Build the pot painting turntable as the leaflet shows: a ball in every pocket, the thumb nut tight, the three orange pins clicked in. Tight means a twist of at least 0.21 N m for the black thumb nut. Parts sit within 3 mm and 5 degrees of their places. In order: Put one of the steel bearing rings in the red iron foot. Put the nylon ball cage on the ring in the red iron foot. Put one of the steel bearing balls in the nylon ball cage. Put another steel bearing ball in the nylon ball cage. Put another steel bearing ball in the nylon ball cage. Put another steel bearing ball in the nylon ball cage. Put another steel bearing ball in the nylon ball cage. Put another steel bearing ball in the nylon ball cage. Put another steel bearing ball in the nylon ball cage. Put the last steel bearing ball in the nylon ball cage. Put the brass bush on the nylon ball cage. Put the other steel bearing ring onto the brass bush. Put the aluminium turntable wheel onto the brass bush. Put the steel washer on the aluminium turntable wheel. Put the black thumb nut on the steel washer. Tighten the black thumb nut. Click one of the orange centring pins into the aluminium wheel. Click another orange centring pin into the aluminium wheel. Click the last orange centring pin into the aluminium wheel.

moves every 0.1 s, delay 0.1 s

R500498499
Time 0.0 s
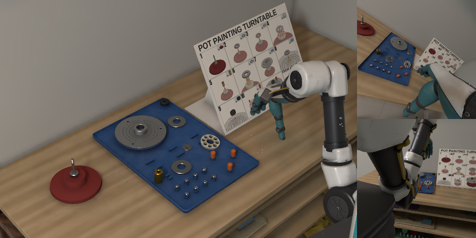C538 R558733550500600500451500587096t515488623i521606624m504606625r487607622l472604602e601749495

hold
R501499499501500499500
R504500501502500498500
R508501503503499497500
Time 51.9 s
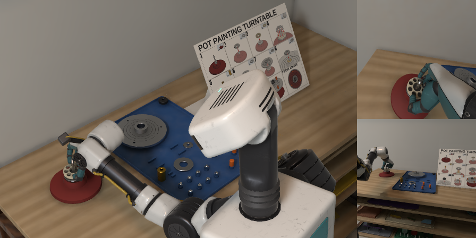C538 R426781555467593486464501593033t517515610i517580610m506545562r490543556l478542551e508755484

R501503499
hold
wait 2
R499500500
hold
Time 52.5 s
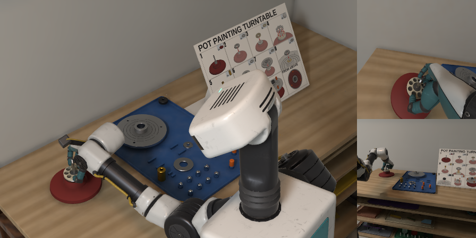C538 R427782555467593486464501593033t517515610i517580610m506545562r490543556l478542551e508755484

R499500499
R499500498
R500500498
R501500498
hold
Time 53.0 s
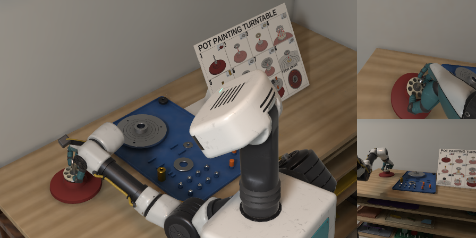C538 R427782555467593486464501593033t517515610i517580610m506545562r490543556l478542551e508755484

R501500499
R501500500
hold
R500499499
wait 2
R499499499
R498500499
R498500498
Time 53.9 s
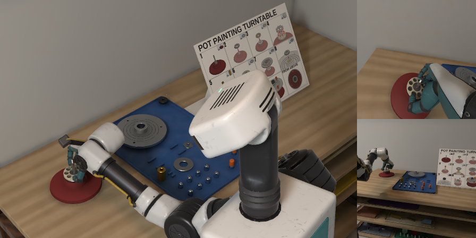C538 R427782555467593486464501593033t518515610i517580610m506545562r490543556l478542551e508755484

R499500497
R500500497
R502500497
R502500498
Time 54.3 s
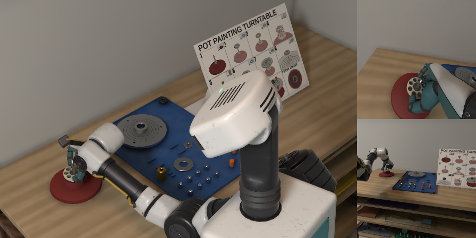C538 R427782555467593486464501593033t517515610i517581610m506545562r490543556l478542551e508755484

R502500500
R501499501
R500499501
R499499500
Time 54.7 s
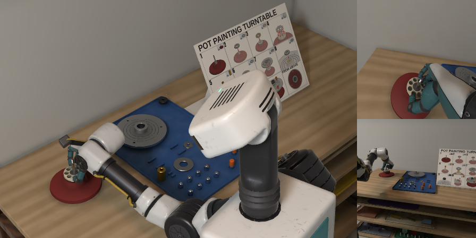C538 R427782555467593486464501593033t518515610i517580610m506545562r490543556l478542551e508755484

R500499499
R500499498
hold
hold
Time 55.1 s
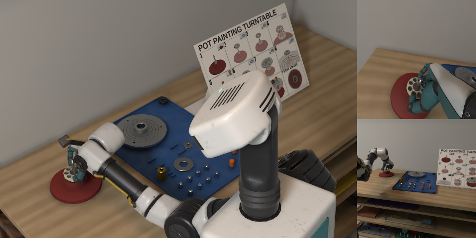C538 R427782555467593486464501593033t518515610i516581610m506545562r490543556l478542551e508755484

Rt499514496i501486497
Rt500499500i500499500
Rt500498503i500502504
Rt500497506i500504506
Rt499498506
hold
Rt500500501
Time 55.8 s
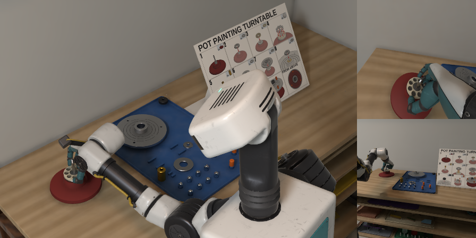C538 R427783555467593486464501593038t517511615i516585616m506545562r490543556l478542551e508756484

hold
R500498499t499500500
Rt501500500
R500492499
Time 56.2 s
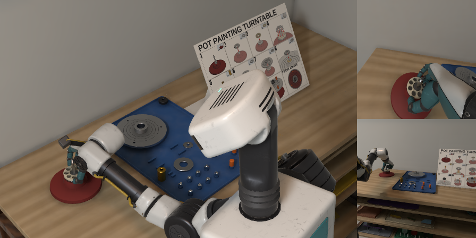C538 R427782555467593486464501593038t517511616i516585616m506545562r490543556l478542551e508756484

R500481499
R503467499
R508456500t499500499i500500501m500499504r500498503l501498502
R516454501501497499500t498499499i499500501m500499506r500497504l500499503
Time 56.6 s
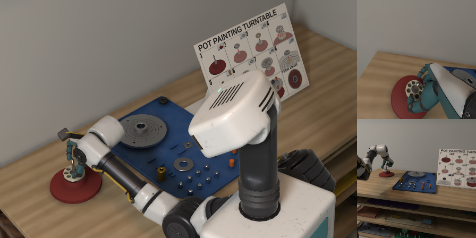C538 R428770555467593486464501593038t518512616i516585616m506544564r490542557l478541552e507754485

R524462502503492498500t497498499m500501507r500498506l501498505
R530474503504486497500t498498500m500500506l500499503
R535484503505483496500m500500506r500500503l500500502
R539490504505481495500m500499504r500500502l501499503
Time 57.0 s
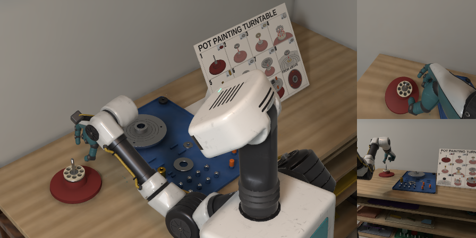C538 R441761557473595487447497585040t516510615i515585617m506544573r490540563l478540556e511755489

R544495504505481495500r500500502
R546497505505481496500m500500501r500500502l501499503
R547498504505481496500r500500502
R546498504505481496500r500500502
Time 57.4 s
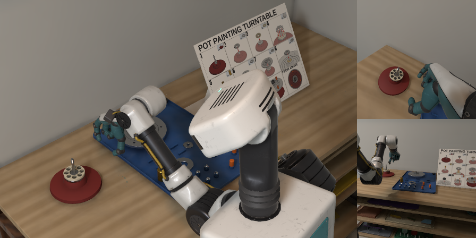C538 R459760559482598488427495569040t516510615i515585617m506544574r490540565l479539559e525761498

R547498505505481495500
R547498505505481495500
R547498505505481496500
R546498504505481496500
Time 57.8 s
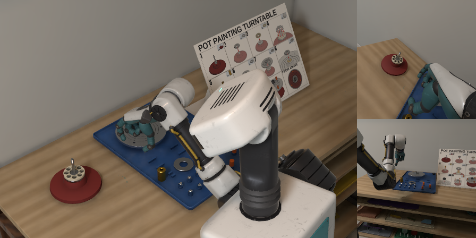C538 R475760561490599491414496550040t516510615i515585617m506544574r490540566l479539559e547761509

R547498504505481496500
R546498504505481496500
R545498504505482496500
R539498503504484497500
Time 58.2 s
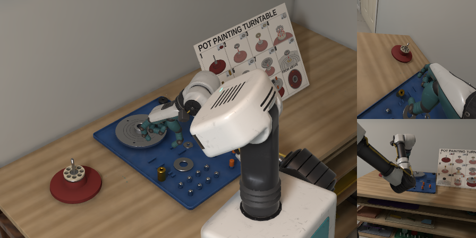C538 R493760563497600497404498527040t516510615i515585617m506544574r490540566l479539559e575752520

R530498502503488497500
R519498501502492498500
hold
hold
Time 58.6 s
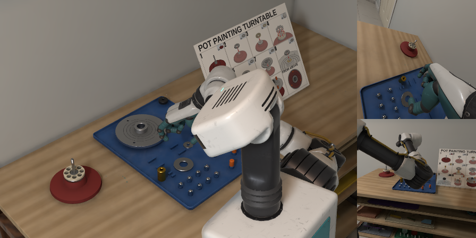C538 R502760564500600501401500514040t516510615i515585617m506544574r490540566l479539559e589742523

hold
hold
hold
B497494496
B493484491
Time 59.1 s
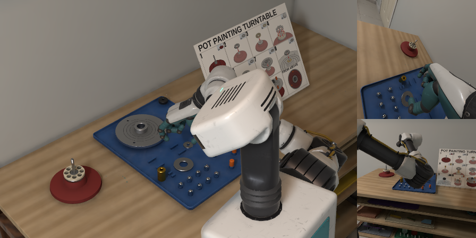C538 R502760564500600500401500515040t516510615i515585617m506544574r490540566l479539559e590742524

B490476487
B489473485
B490476487
R498498497500500500500 B493484491
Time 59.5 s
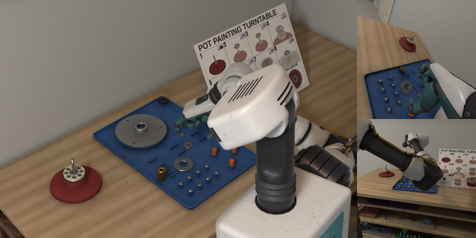C538 R518760571500600500402500518040t516510615i515585617m506544574r490540566l479539559e604741527

hold
hold
hold
hold
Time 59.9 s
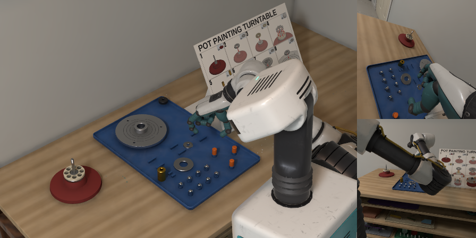C538 R521760572500600500402500519040t516510615i515585617m506544574r490540566l479539559e606742527

hold
hold
hold
hold
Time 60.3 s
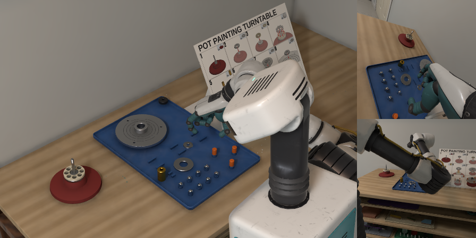C538 R522760572500600500402500519040t516510615i515585617m506544574r490540566l479539559e606742527

hold
hold
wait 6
R500505498t500507493i501491491
R500512498t501512491i501488491
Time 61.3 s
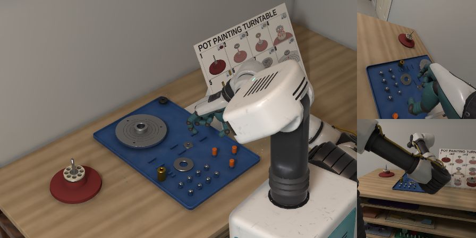C538 R521761572500600500402500519037t516511614i515582615m506544574r490540566l479539559e606742527

R500517498t501511492i501489492
R499517499t501508496i501492498
R499516499t501509499
R499517498i501495500
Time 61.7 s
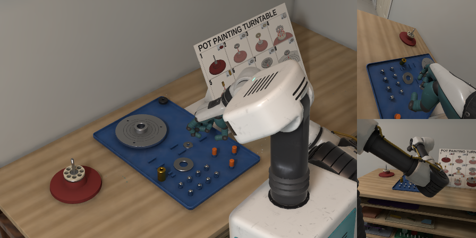C538 R521767572500600500402500519020t516522606i517570608m506544574r490540566l479539559e606746524

R500517498t500502501i500499500
R500517498t500500499i501493498m500500499r500500499l500500499
R500516498t500499500i500498500m500500501r499500500l500500501
R500516498t500501499i500499500m500500501r499500500
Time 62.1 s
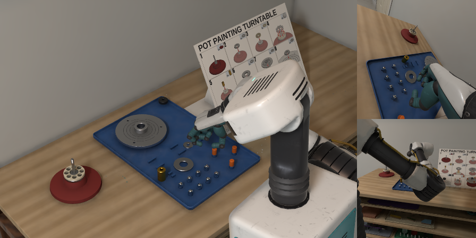C538 R521774572500600500402500519012t517527606i518565607m506544574r490540566l479539559e605750521

R499517498t501508497i501493497m500500499r500500499l500500499
R499516499t500501500i500500501m499500500r501500500l501500500
R499517499t501505499i501495499m500500498r500500499l500500499
R500518499t500497502i499504502m500500501r500500501l500500501
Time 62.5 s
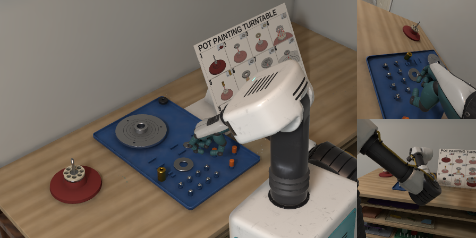C538 R521781572500600500402500519007t517531605i518562607m506544574r490540565l479539559e603754518

R500520498
R500520498
R500517499
R500512499
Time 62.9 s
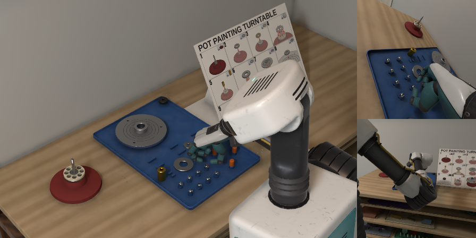C538 R521790571500600500402500519010t517529606i517565608m506544574r490540566l478539560e601758515

R500507499
hold
hold
hold
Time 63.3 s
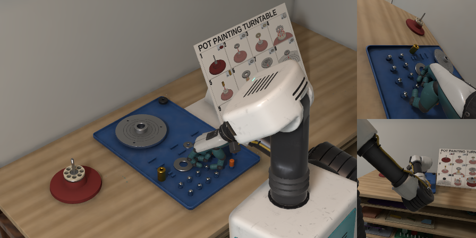C538 R521793571500600500402500519010t517529607i517565608m506544574r490540566l478539560e601759514

Rt500505500i501495500
hold
Ri501495500
Rt500502500i500495500
Ri500495500
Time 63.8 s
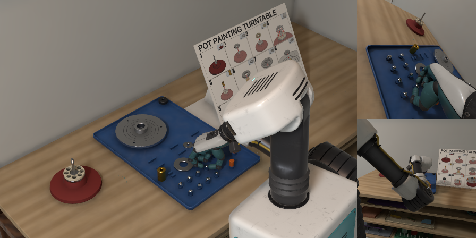C538 R521793572500600500402500519004t517533607i518560608m506544574r490540566l478539560e601759514

Rt500496500i500495500
Rt500499499i500498499
Rt501502498i501497497m500500497r500500497l501501498
Rl501500497
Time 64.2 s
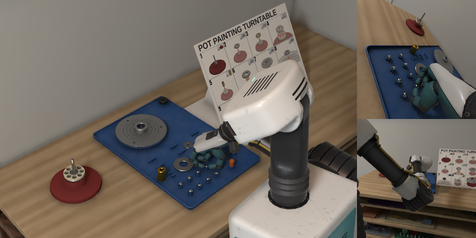C538 R521793572500600500402500519004t517532606i518558609m506544574r490540566l478539560e601759514

Rt501504499i501496498m500500497r500500497
Rm500500497r500500497l500500497
Rt500502500m500500497r500500497
Rm500500497l500500498
